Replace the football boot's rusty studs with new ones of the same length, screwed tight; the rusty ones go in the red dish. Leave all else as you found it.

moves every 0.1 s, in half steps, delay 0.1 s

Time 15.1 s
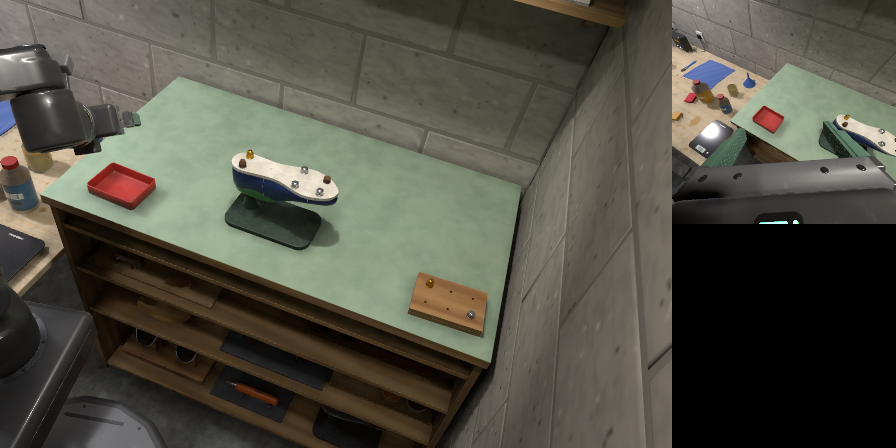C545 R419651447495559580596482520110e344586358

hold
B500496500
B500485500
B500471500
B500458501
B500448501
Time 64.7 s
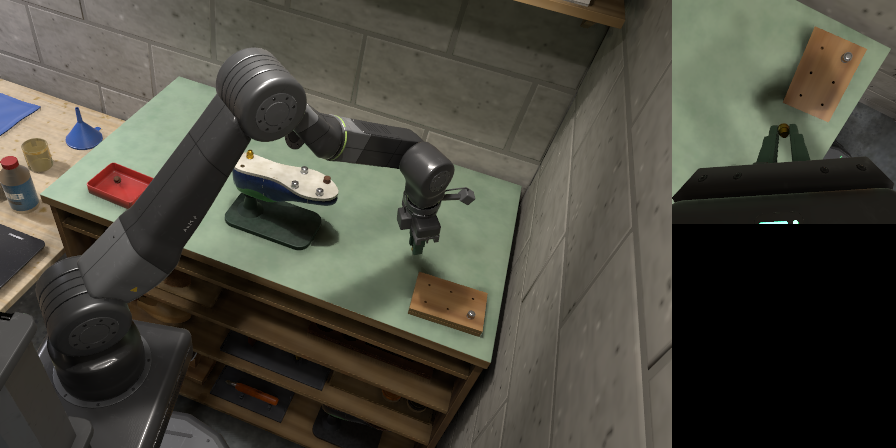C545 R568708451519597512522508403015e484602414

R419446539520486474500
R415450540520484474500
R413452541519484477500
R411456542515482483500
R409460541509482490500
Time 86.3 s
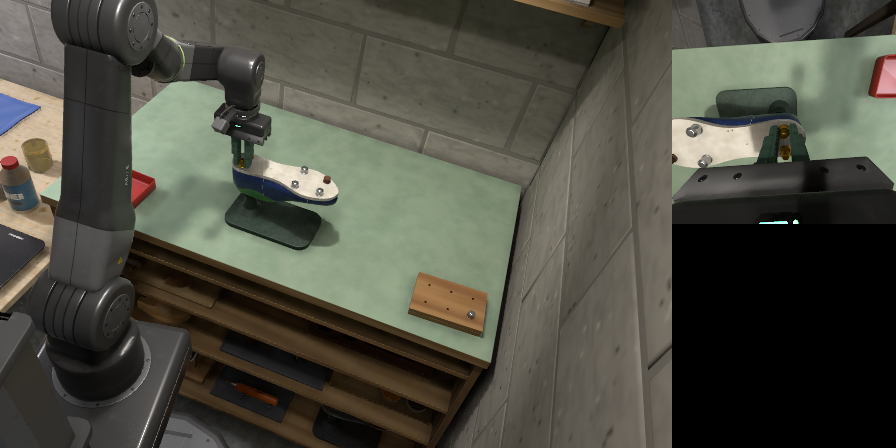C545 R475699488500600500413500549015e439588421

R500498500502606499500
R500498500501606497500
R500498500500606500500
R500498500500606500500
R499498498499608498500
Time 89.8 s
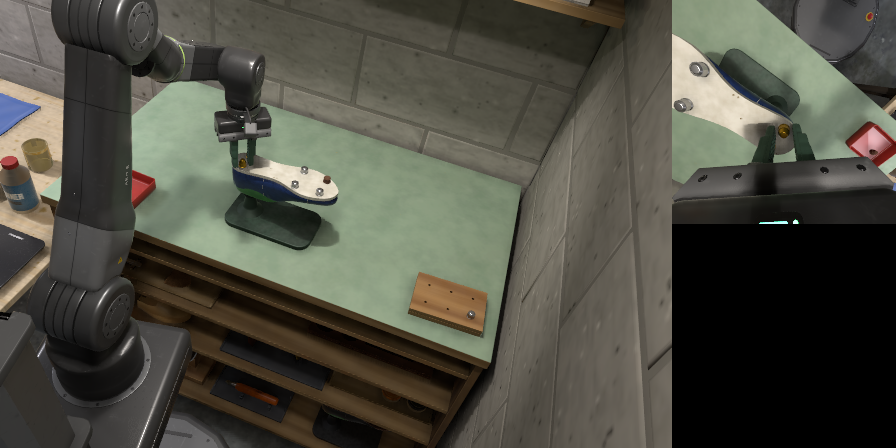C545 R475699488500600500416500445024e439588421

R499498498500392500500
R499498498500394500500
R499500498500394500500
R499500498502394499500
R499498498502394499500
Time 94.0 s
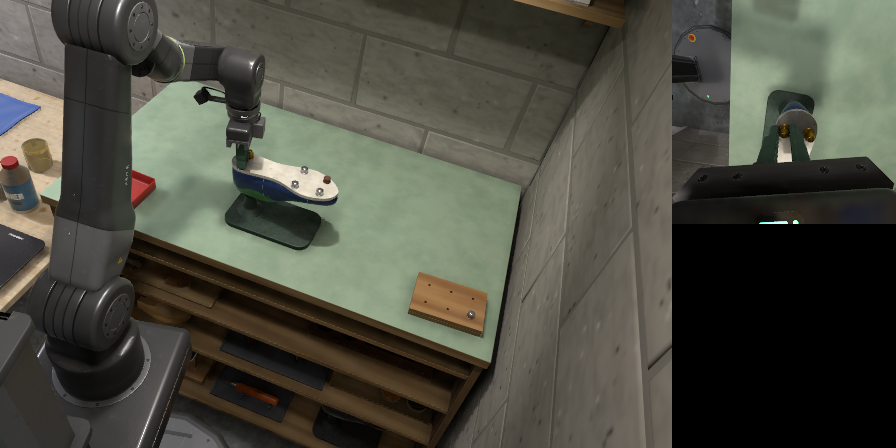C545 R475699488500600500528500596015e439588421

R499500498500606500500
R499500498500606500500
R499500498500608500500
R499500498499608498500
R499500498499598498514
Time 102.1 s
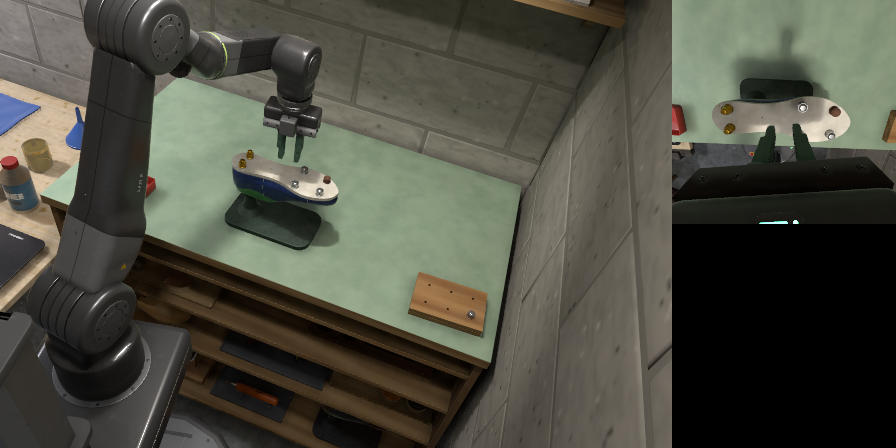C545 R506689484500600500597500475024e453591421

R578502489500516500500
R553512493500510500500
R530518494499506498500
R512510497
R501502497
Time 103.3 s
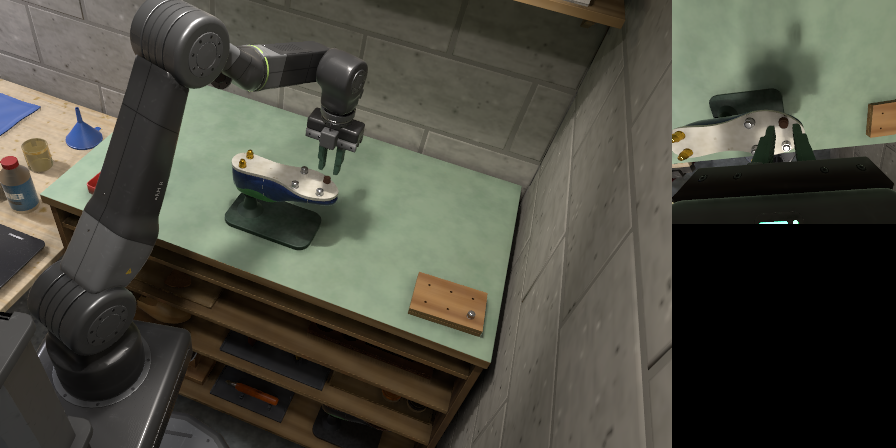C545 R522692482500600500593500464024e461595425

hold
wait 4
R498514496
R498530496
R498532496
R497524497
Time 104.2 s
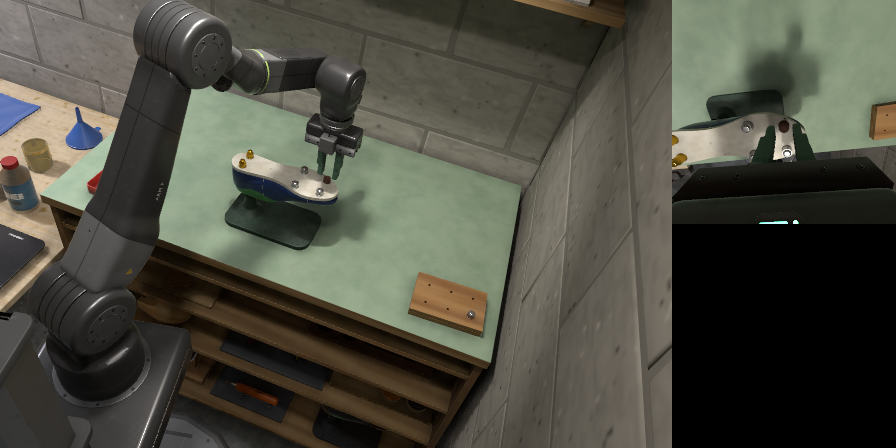C545 R522697482500600500593500464024e462596426

R497512499502500499500
R497502499
hold
R497498499500500500476
hold
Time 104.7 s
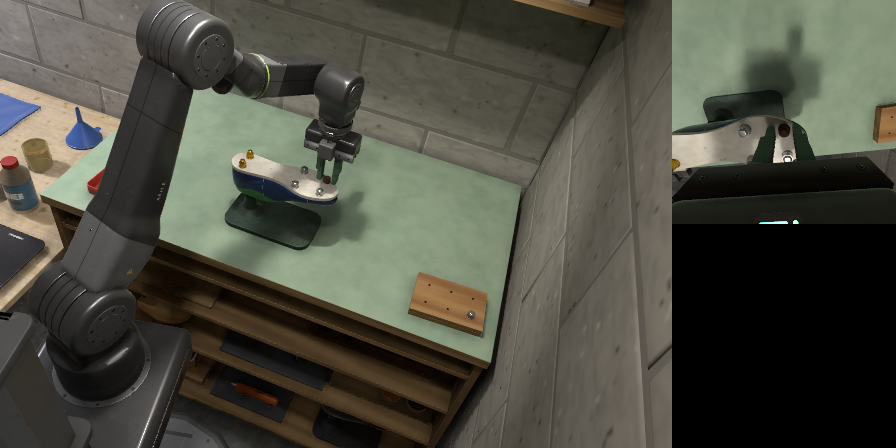C545 R522699482500600500593500464024e462597426

hold
hold
hold
hold
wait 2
R498498496500454500500
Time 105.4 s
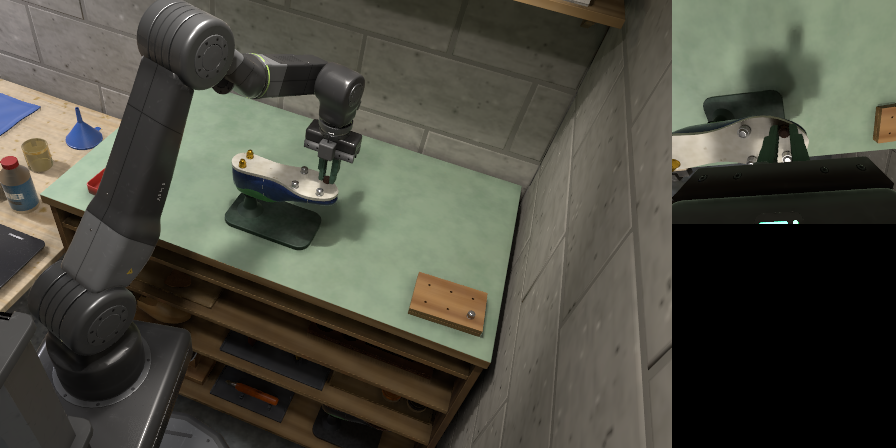C545 R522699482500600500593500464015e462597427

R497498497500408500500
R497498497500394500500
R497498497500394500500
R497498497500394500500
R498498496500394500500
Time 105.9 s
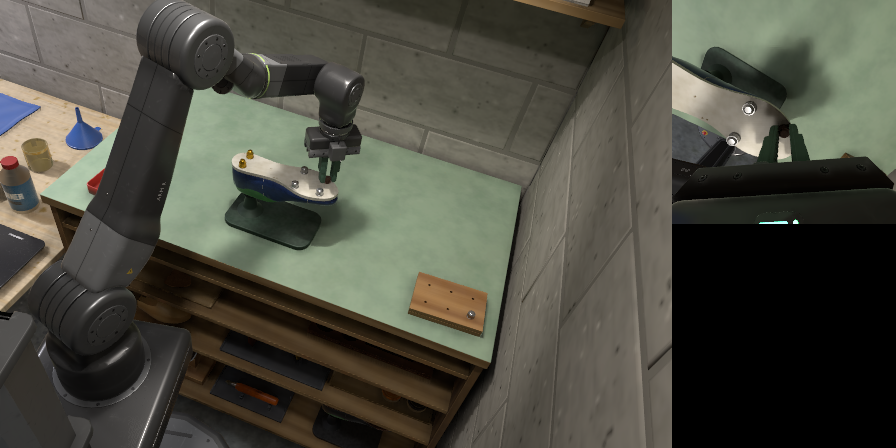C545 R522699482500600500588500547015e462596426

R499498498500392500500
R499498498500392500500
R499496498500394500500
R499496498500394500500
R499496498500394500500
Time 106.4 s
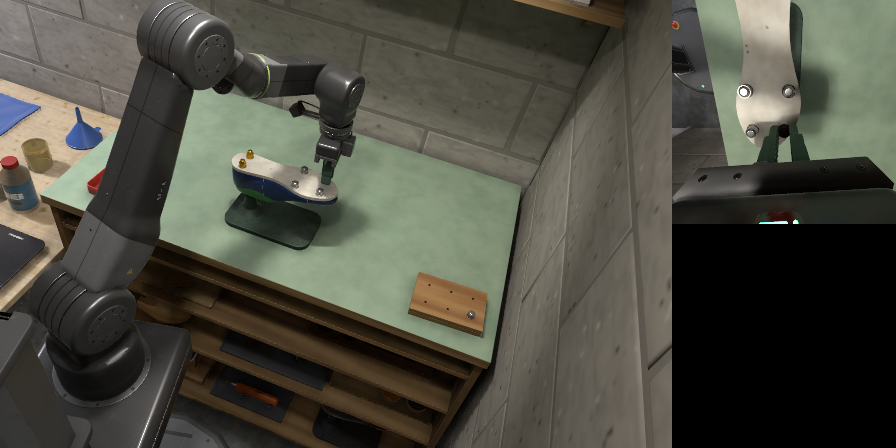C545 R522699482500600500505500600015e462597426

R499496498502394499500
R499496498502392499500
R499496498499392498500
R497496499499394498500
R497496499502394499500
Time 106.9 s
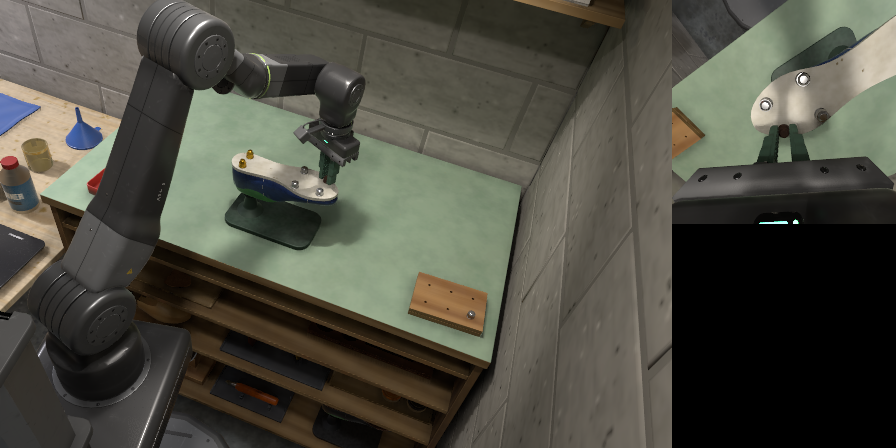C545 R522699482500600500417500556015e462597426

R497496499502392499500
R497496499500394500500
R497496499500394500500
R497496499502392499500
R497496499502392499500
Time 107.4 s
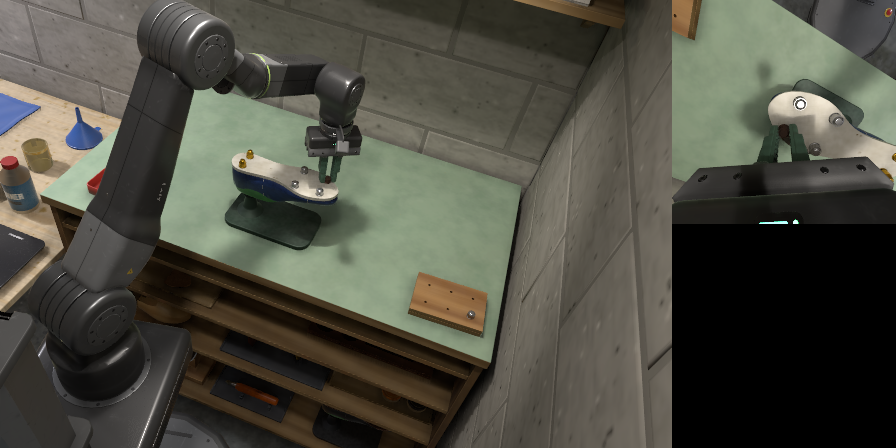C545 R522699482500600500409500458015e462596426

R497496499500394500500
R497496499500394500500
R497496499500394500500
R497496499500394500500
R497496499500392500500
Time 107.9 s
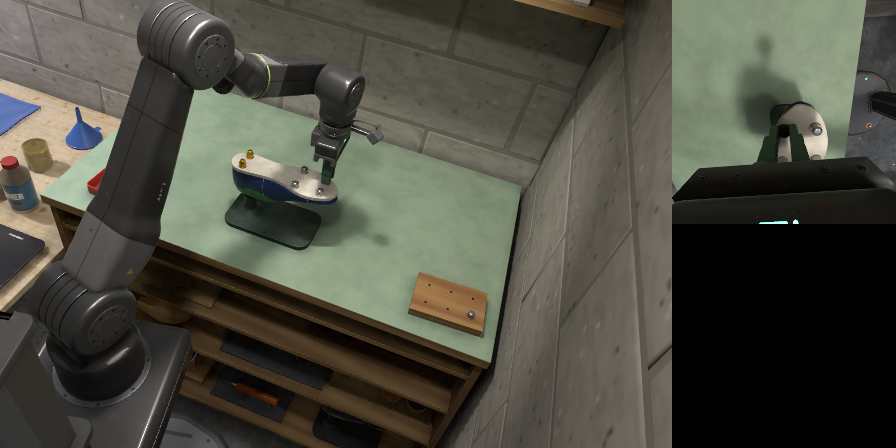C545 R522699482500600500489500401015e462597426

R497496499502392499500
R497496499502402499514
R497496499500440500509
R497496499500478500500
hold
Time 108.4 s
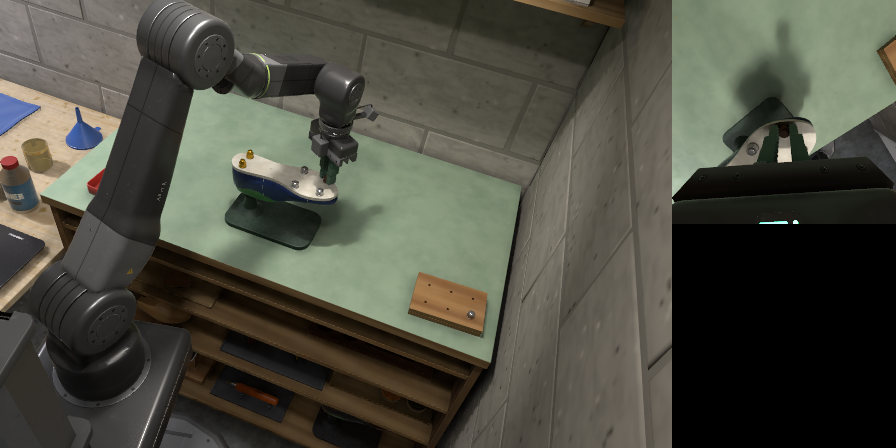C545 R522699482500600500563500422015e462597426

hold
hold
hold
hold
R497498497500500500505
hold
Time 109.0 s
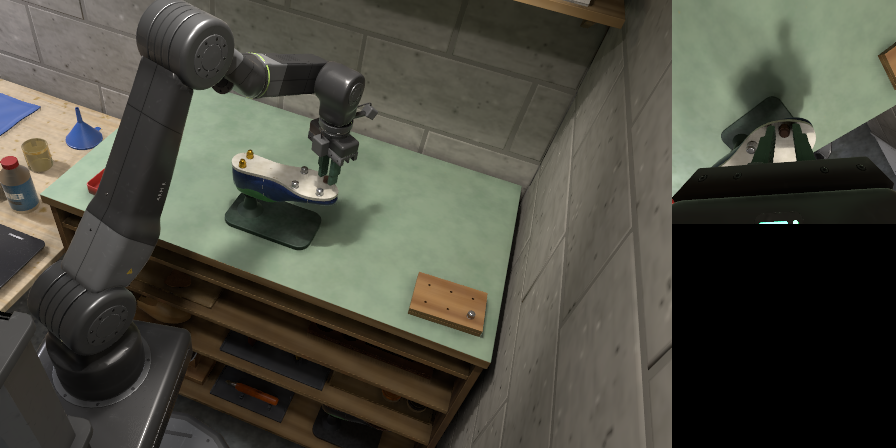C545 R522699482500600500563500423024e462597426

R497498497500508500500
R499498498500546500500
R499498498500586500500
R497498497500604500500
R497498497500606500500
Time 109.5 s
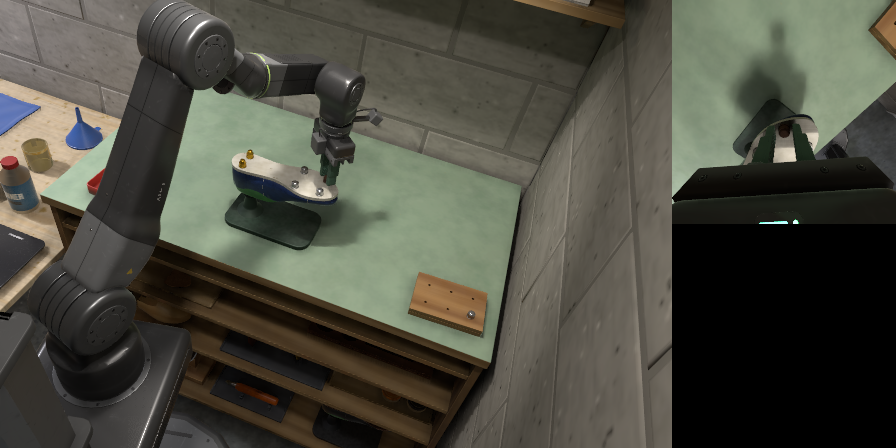C545 R522699482500600500524500403024e462597426

R497498499500606500500
R499498498500608500500
R499498498500608500500
R497498497500606500500
R497498497500606500500
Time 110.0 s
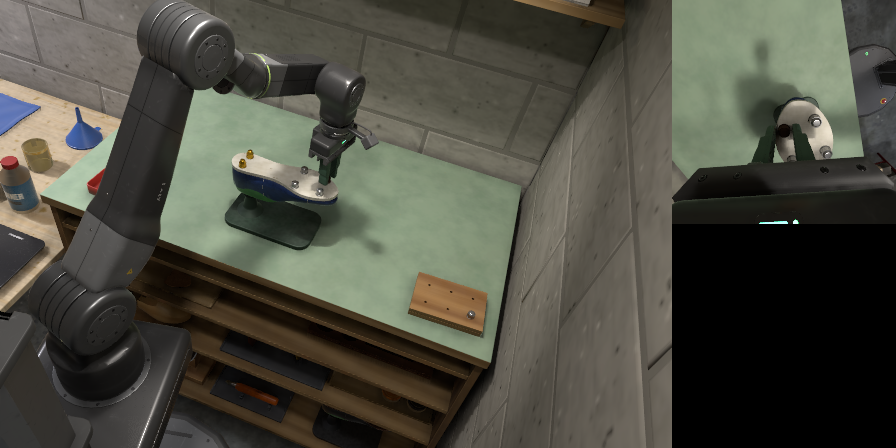C545 R523699482500600500429500430024e462597426

R497496499500606500500
R497498499500606500500
R497498499500606500500
R499498498500608500500
R499498498500608500500
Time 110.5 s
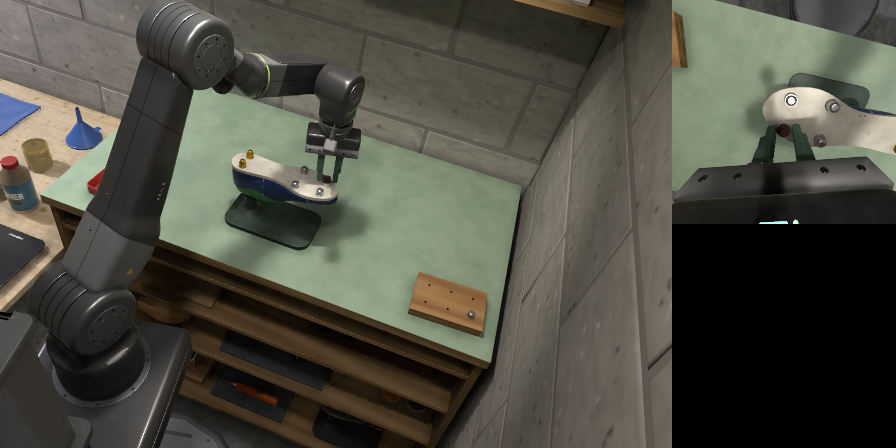C545 R522699482500600500403500525024e462596426

R497498497500606500500
R497498497500606500500
R497498499500606500500
R497498499500606500500
R497498497500606500500
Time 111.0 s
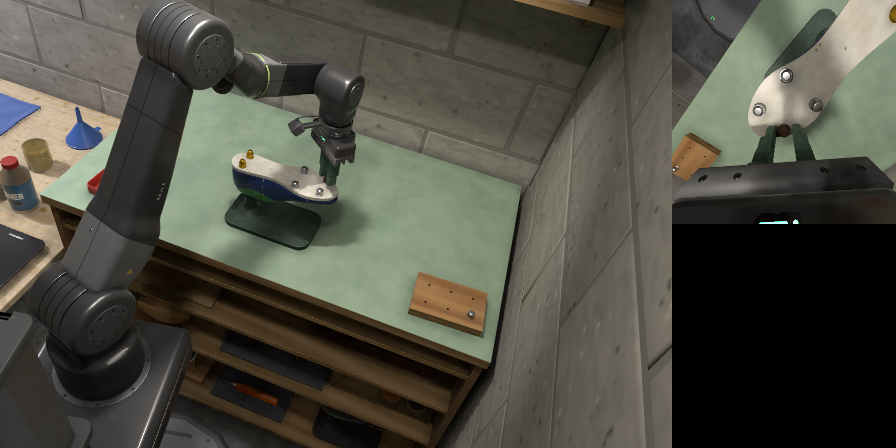C545 R522699482500600500471500596024e462597426

R498498496500608500500
R499498498500608500500
R497498499502606499500
R497496497502606499500
R497496497500606500500
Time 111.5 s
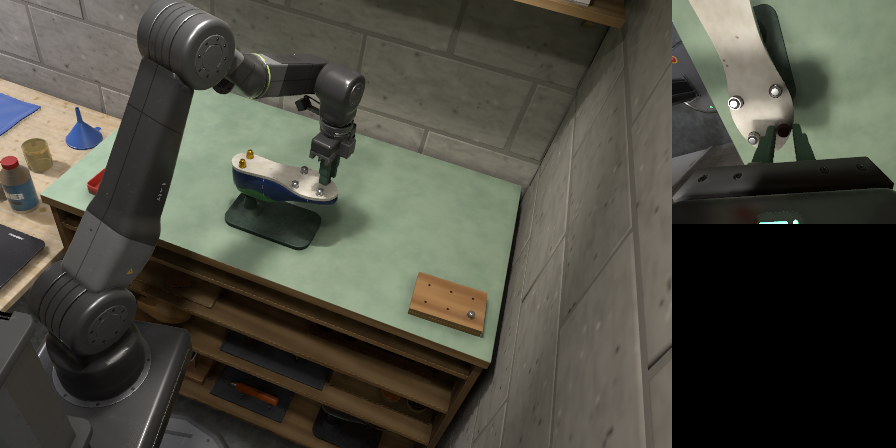C545 R522699482500600500567500574024e462596426

R499498498500606500500
R497500499500606500500
R497498499500608500500
R497498499500600500500
R499498498500560500500
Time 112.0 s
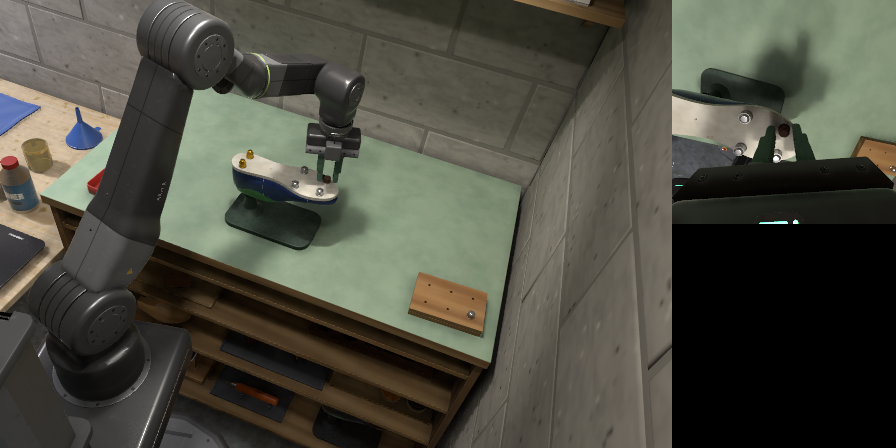C545 R522699482500600500598500481024e462597426

R498498496500520500500
hold
R497498497502500499476
R497498499
hold
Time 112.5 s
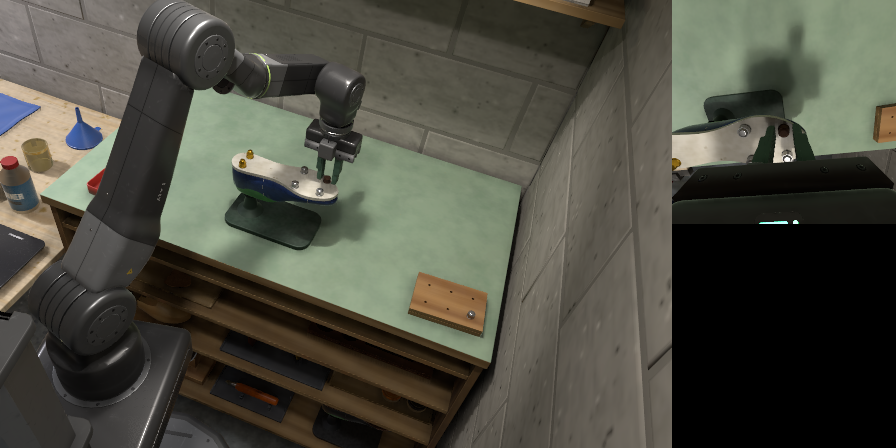C545 R522699482500600501593500464024e462596426

hold
hold
hold
hold
hold
R497498499500454500500
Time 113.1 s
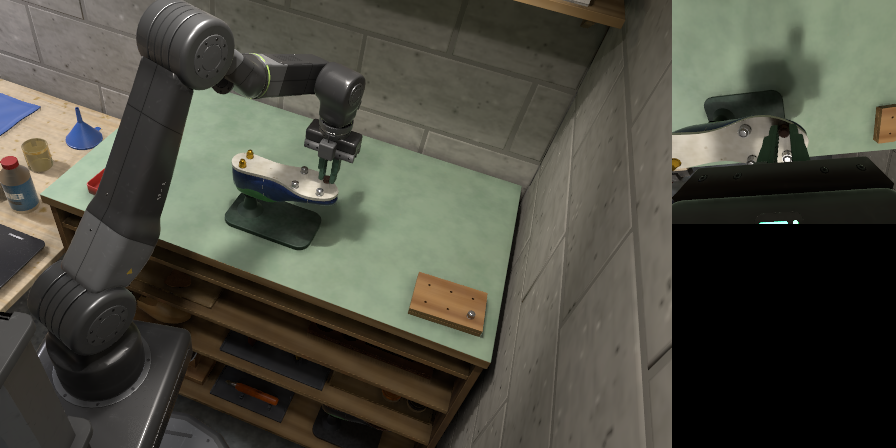C545 R522699482500600501593500464015e462596426

R497498499499408498500
R497496499499394498500
R497496499500394500500
R499496498500394500500
R499496498502394499500
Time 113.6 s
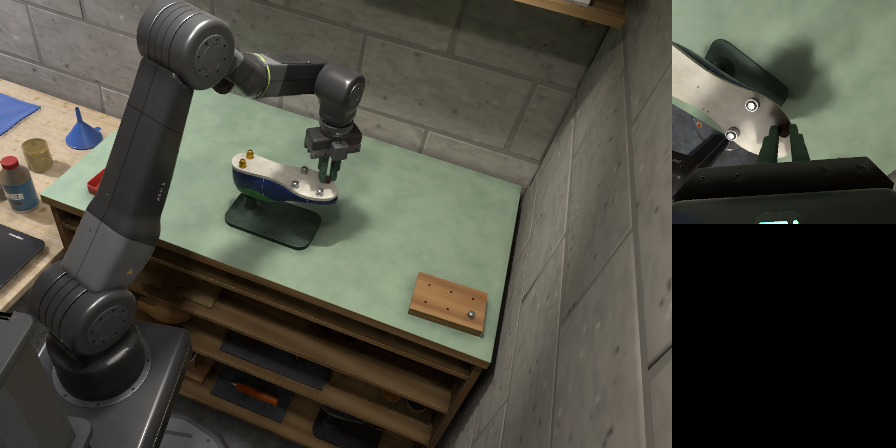C545 R522699482500600500583500556015e462597426

R499496498502394499500
R499496498500392500500
R499496498499392498500
R497496499502394499500
R497496499502394499500
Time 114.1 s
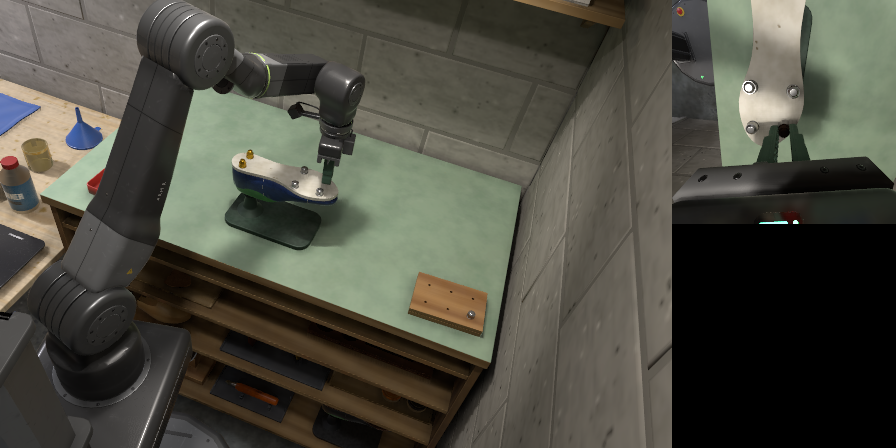C545 R522699482500600500495500600015e462597426

R499496498502394499500
R499496498502394499500
R497496499500392500500
R497496499500392500500
R497496499502394499500
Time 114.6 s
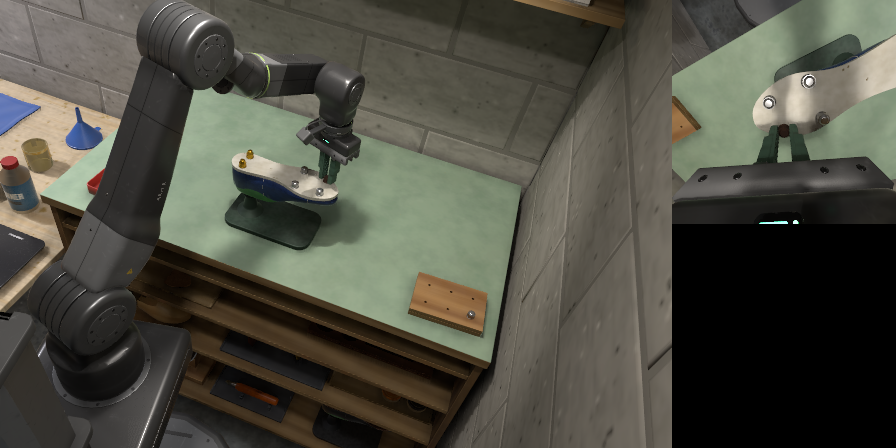C545 R522699482500600500412500547015e462597426

R497496499502394499500
R497496499500394500500
R497496499500394500500
R497496499500392500500
R497496499500392500500
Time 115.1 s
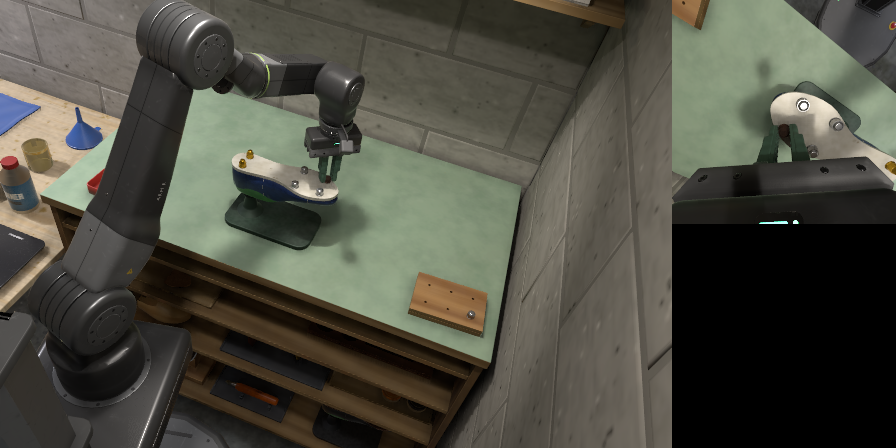C545 R522698482500600500414500448015e462596426

R497496499500394500500
R497496499501394502500
R497496499500394500500
R497496499500394500500
R497496499500392500500
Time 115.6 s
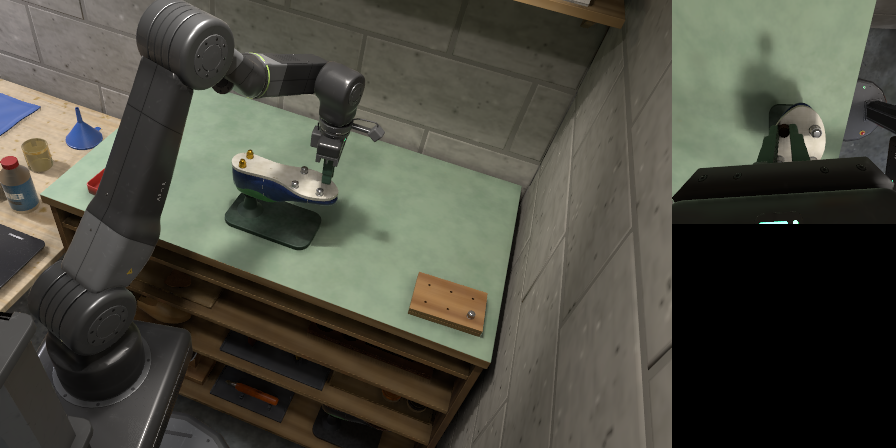C545 R522698482500600500500500400015e462597426

R497496499500392500500
R497496499502400499514
R497496499500440500509
R497496499500480500500
hold
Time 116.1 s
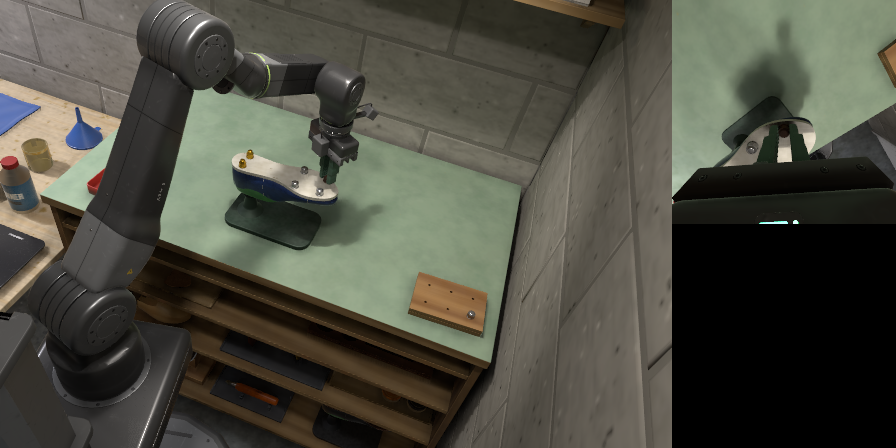C545 R522698482500600500563500423015e462597426

hold
hold
R498498496500508500500
R498498496500546500500
R497498497500586500500
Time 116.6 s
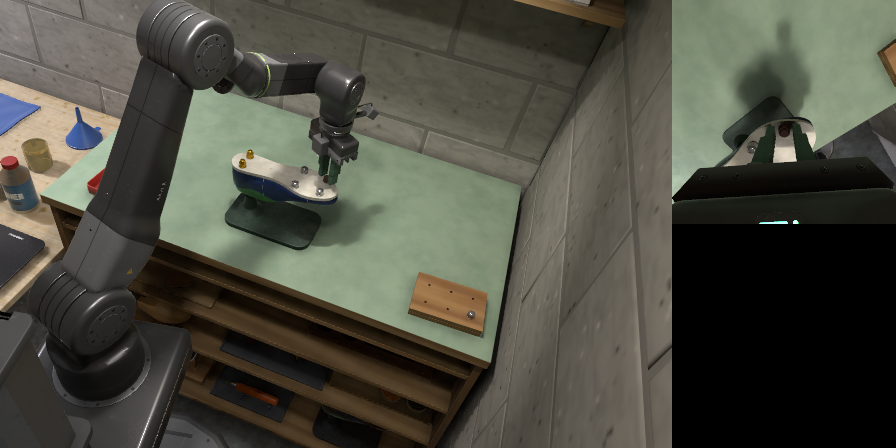C545 R523698482500600500551500414024e462596426

R497498497500604500500
R497498499500606500500
R499498498500606500500
R497498497500608500500
R497498497500608500500
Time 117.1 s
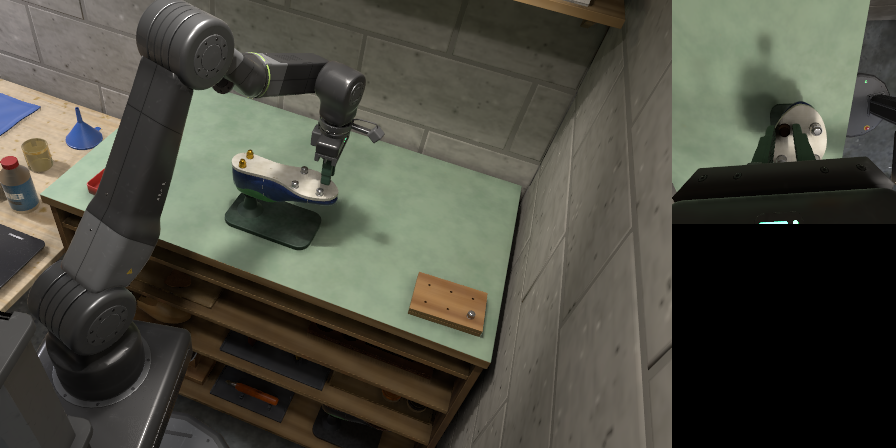C545 R522698482500600500453500412024e462596426

R497498499500606500500
R499498498500606500500
R499498498500606500500
R497498499500606500500
R497498499500606500500
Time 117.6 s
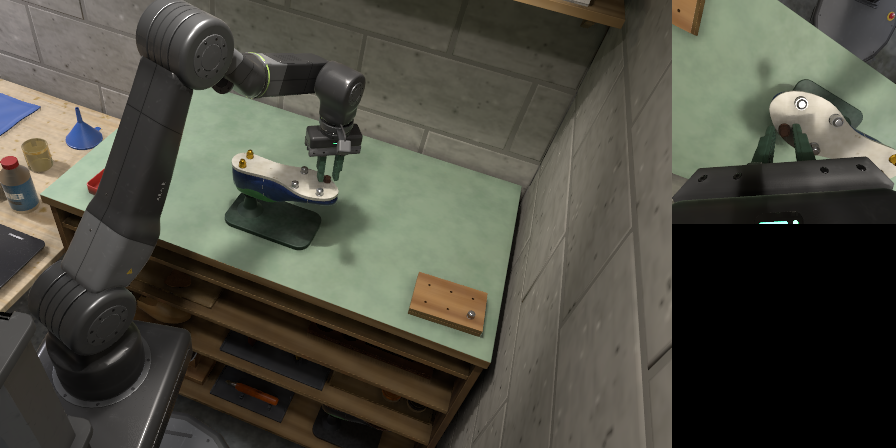C545 R522698482500600500400500494024e462596426

R497498497500608500500
R497498497500608500500
R497498499500606500500
R499498498500606500500
R498498496500606500500
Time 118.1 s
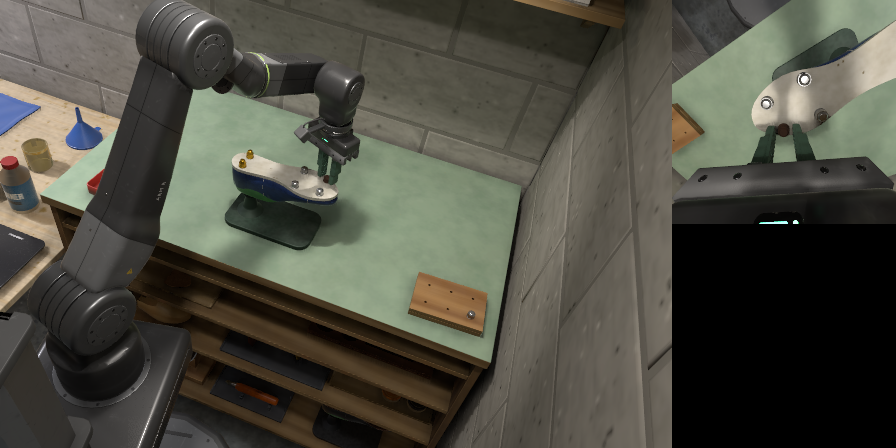C545 R522698482500600500443500582024e462596426

R497498497500606500500
R497498499500606500500
R497498499502606499500
R497498497502608499500
R497496497500608500500
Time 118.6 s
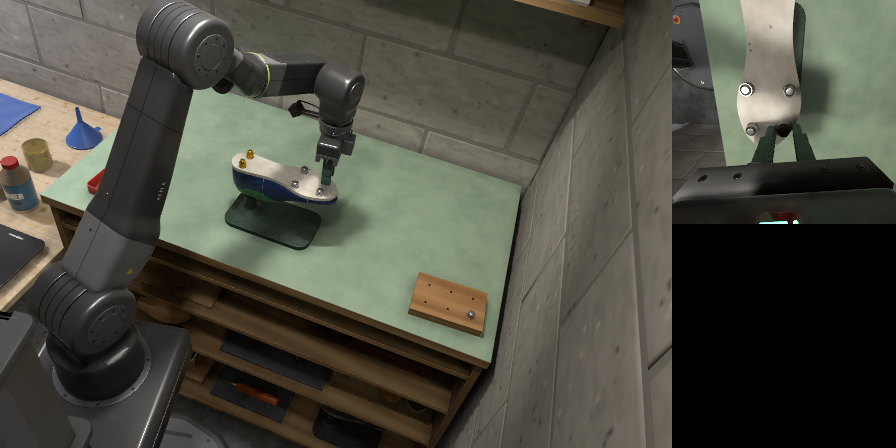C545 R522698482500600500542500591024e462596426

R499498498500606500500
R499498498500606500500
R497498499500606500500
R497498499502606499500
R497498497502606499500
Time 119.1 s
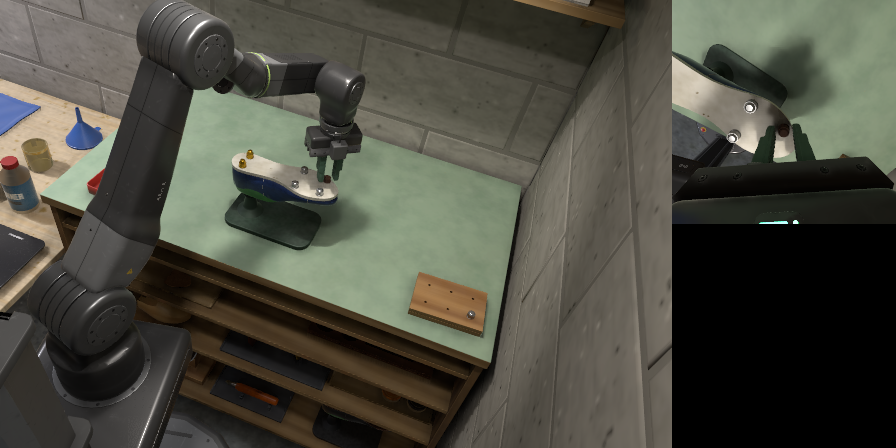C545 R522698482500600500599500512024e462596426

R498498496500600500500
R499498498500562500500
R497498499500520500500
hold
R497498499500500500476
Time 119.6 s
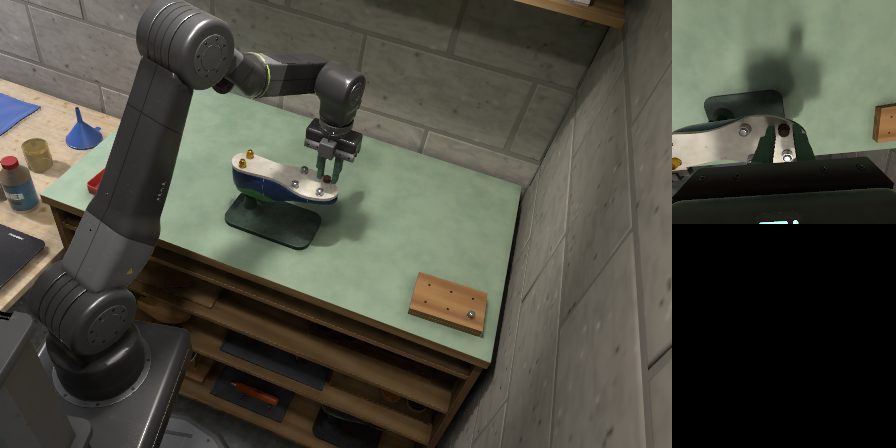C545 R522698482500600500593500464024e462596426

hold
hold
hold
hold
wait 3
R497498497500454500500
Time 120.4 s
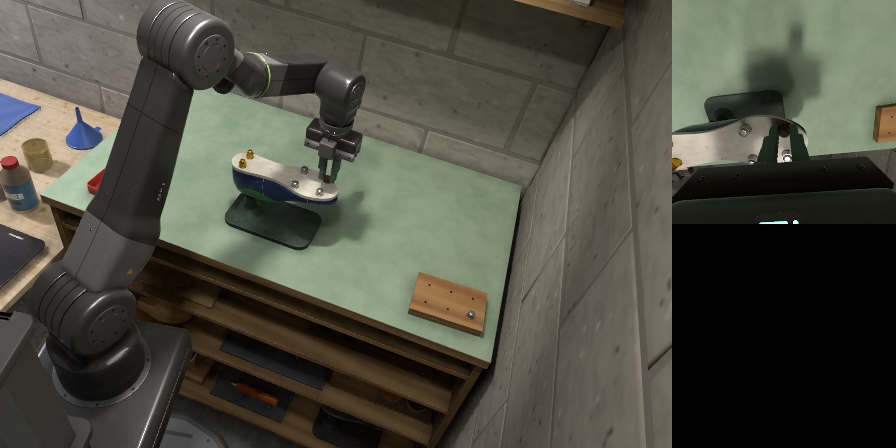C545 R522698482500600500593500464015e462597426

R497498497502408499500
R497498497502394499500
R498498496499394498500
R498498496499394498500
R499498498500394500500
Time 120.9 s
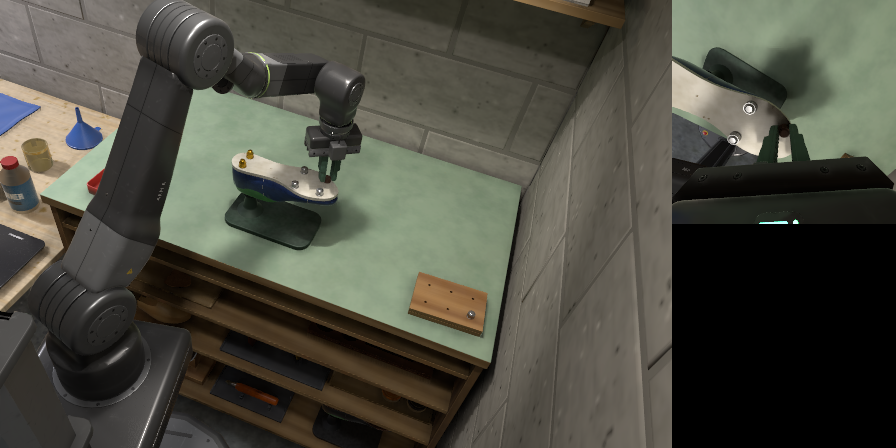C545 R522698482500600500588500547015e462596426

R499496498500394500500
R499496498500392500500
R499496498501392497500
R499496498502394499500
R499496498500394500500
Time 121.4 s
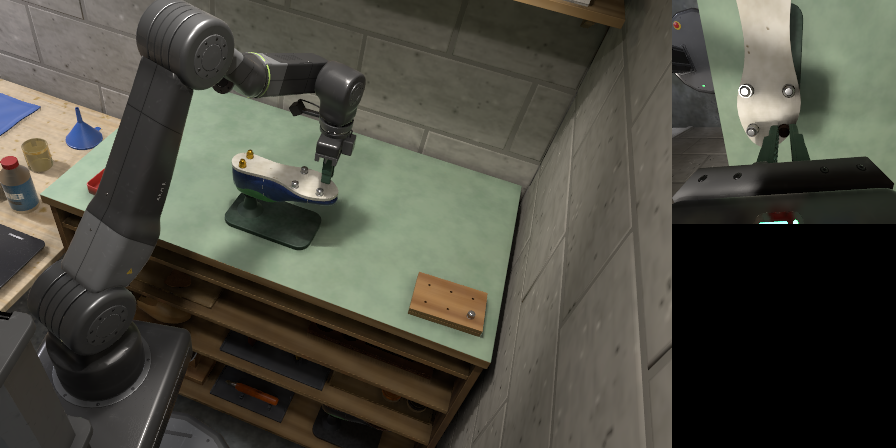C545 R522698482500600500505500600015e462596426

R499496498500394500500
R499496498502394499500
R499496498502392499500
R497496499502392499500
R497496499502394499500
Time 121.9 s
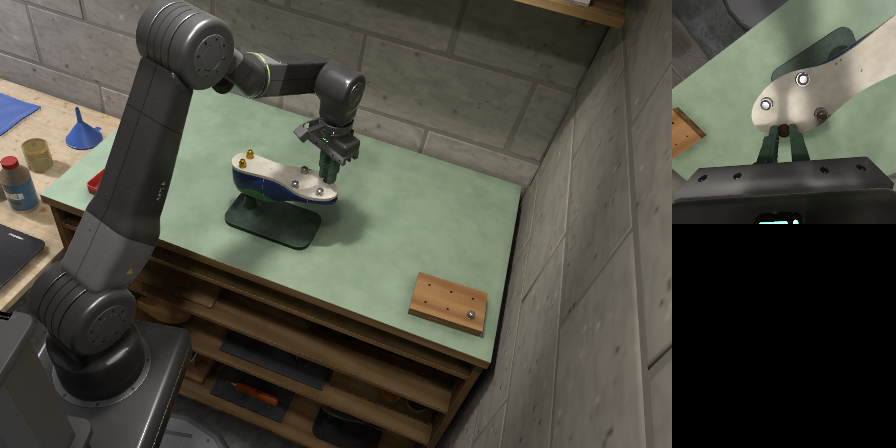C545 R522698482500600500417500555015e462596426

R497496499500394500500
R497496499500394500500
R497496499502394499500
R497496499502392499500
R497496499500392500500
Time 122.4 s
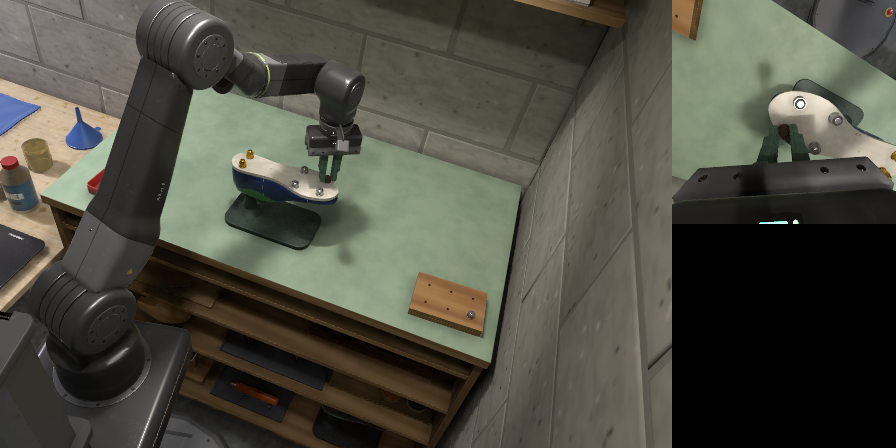C545 R522698482500600501409500458015e462596426

R497496499500394500500
R497496499500394500500
R497496499500394500500
R497496499500394500500
R497496499500392500500
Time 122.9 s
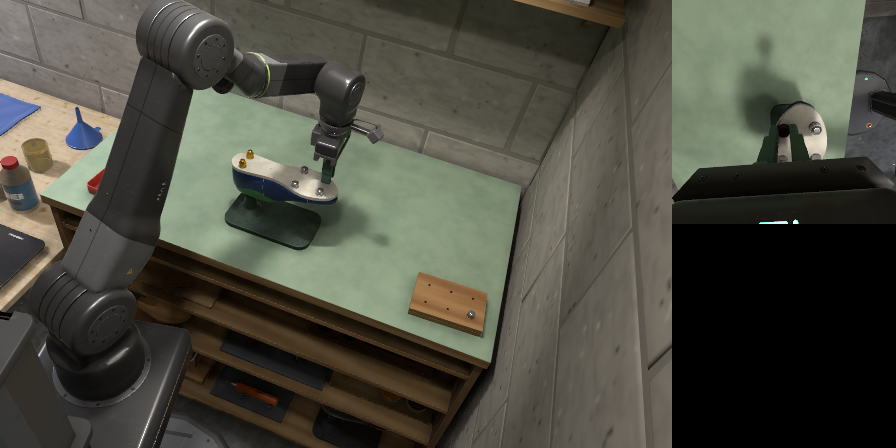C545 R523698482500600500489500401015e462596426

R497496499500392500500
R497496497500400500514
R497496497500440500509
R497496497500480500500
hold
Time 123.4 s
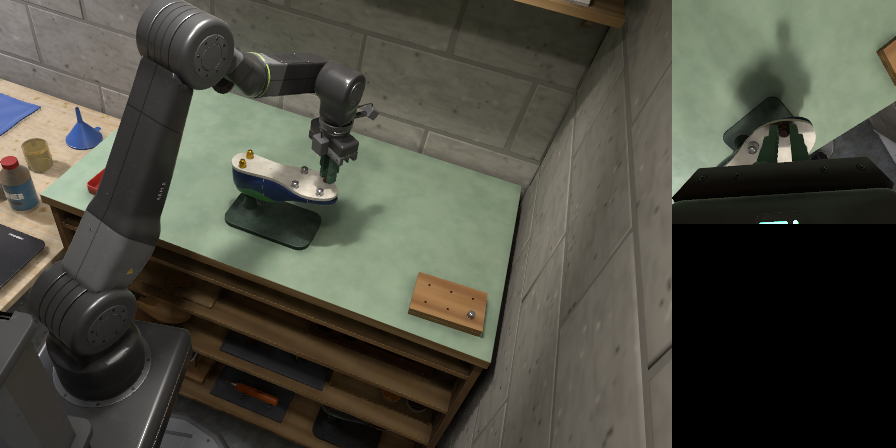C545 R522698482500600500563500422016e462596426

hold
hold
R499500498500508500500
R497498499500546500500
R497498499500586500500
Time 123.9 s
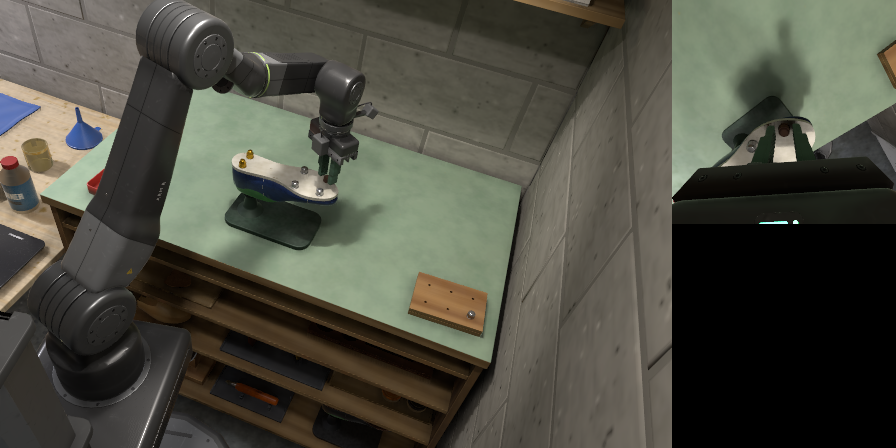C545 R522698482500600500557500418024e462596426

R497498499500604500500
R498498496500606500500
R498498496500606500500
R497498499500608500500
R497498499500608500500
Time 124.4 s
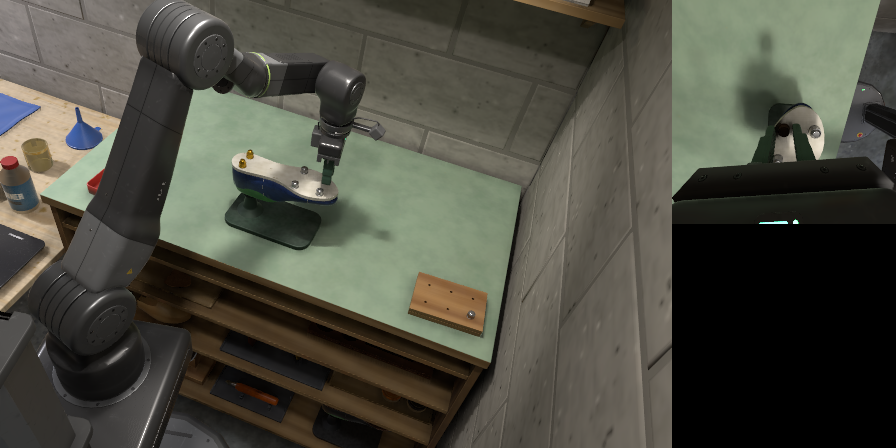C545 R522698482500600500463500407024e462596426

R497498499500606500500
R498498496500606500500
R497498497500606500500
R497498499500606500500
R497498499500606500500
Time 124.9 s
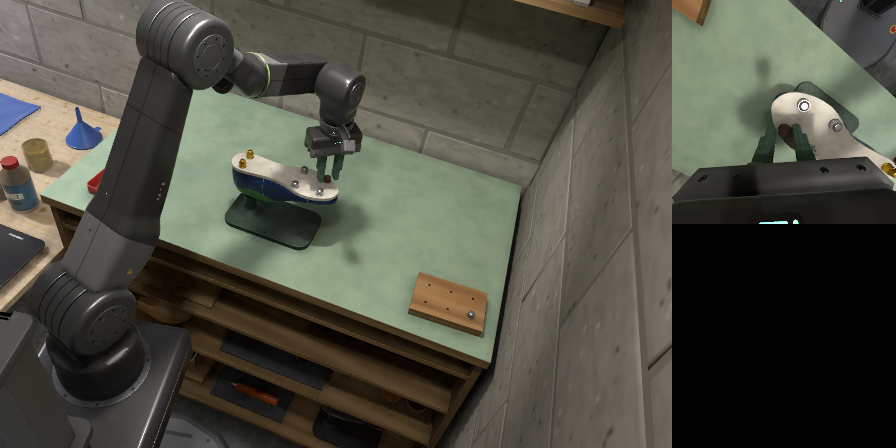C545 R522698482500600501401500484024e462596426

R499498498500606500500
R498498496500606500500
R497498497500608500500
R497498499500608500500
R497498499500606500500
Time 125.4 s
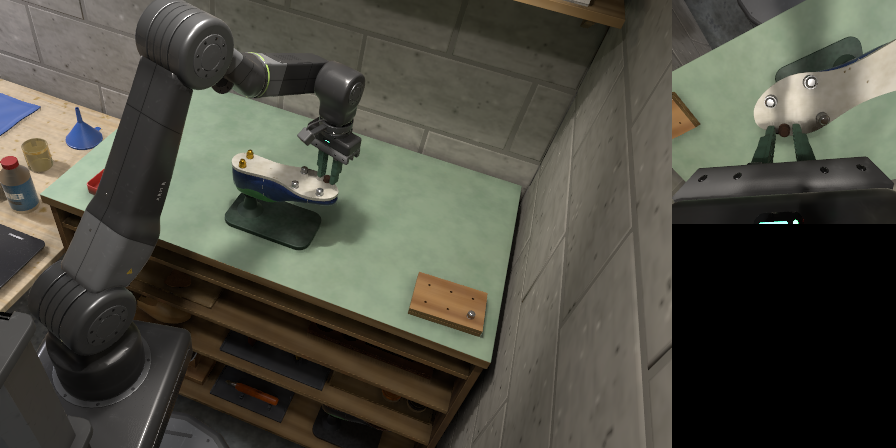C545 R522698482500600500435500576024e462596426

R497498499500606500500
R497498497500606500500
R497498497500606500500
R499498498502606499500
R499498498502608499500
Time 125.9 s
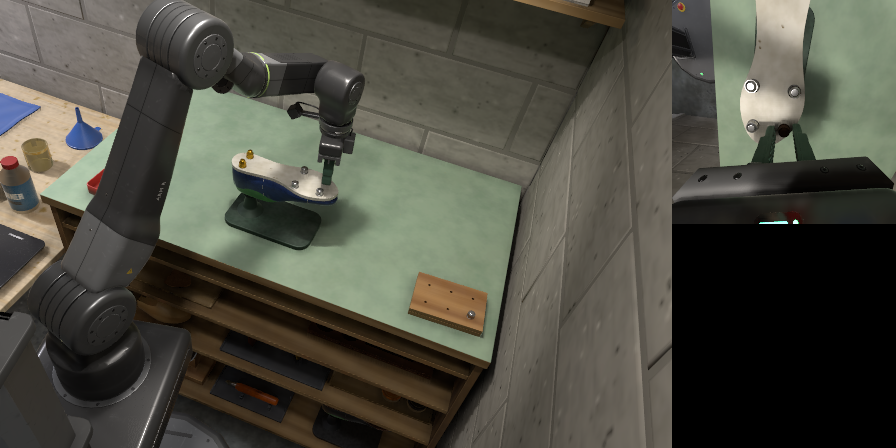C545 R522698482500600500532500595024e462596426

R497498497500608500500
R497498497500606500500
R497498499500606500500
R499498498500606500500
R499498498502606499500
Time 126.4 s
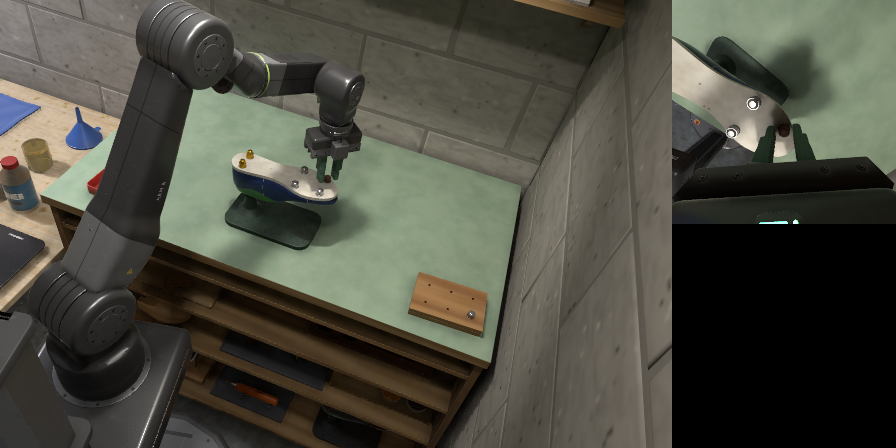C545 R522698482500600500598500522024e462597426

R497498499502600499500
R497498497500562500500
R497498499500520500500
hold
R497498497500500500476
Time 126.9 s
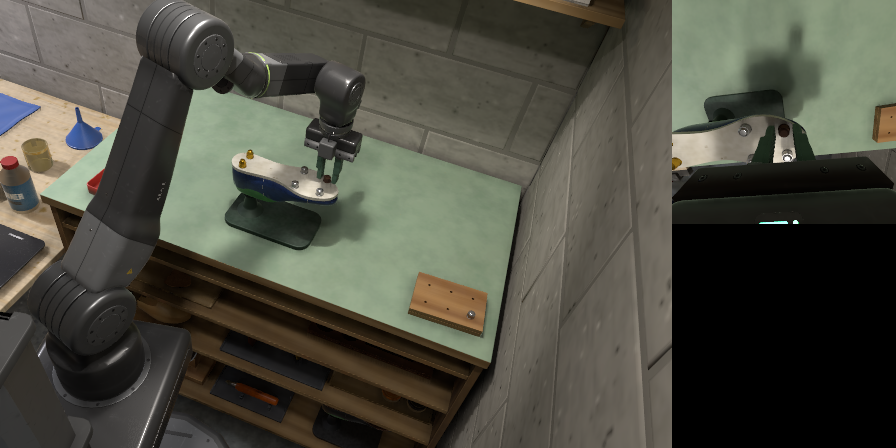C545 R522698482500600500593500464024e462596426

hold
hold
hold
hold
hold
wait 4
